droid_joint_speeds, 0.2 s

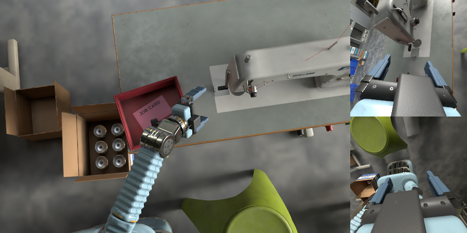R joints -56 18 -48 56 -8 115 6, 424 -202 951, 0 0 -100, 0 -100 0, 94. L joints 104 -17 45 81 27 44 -84, 418 631 941, 66 49 -58, 0 -76 -64, 94. Torso joints 235. Camera 305 423 1962, 3 18 -98, 99 -14 0

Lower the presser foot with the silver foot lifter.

[0.00, 0.00, 0.00, 0.00, 0.00, 0.00, 0.00, 0.00, -0.11, -0.11, -0.20, 0.00, 0.09, 0.12, -0.04, 0.00, 0.000]
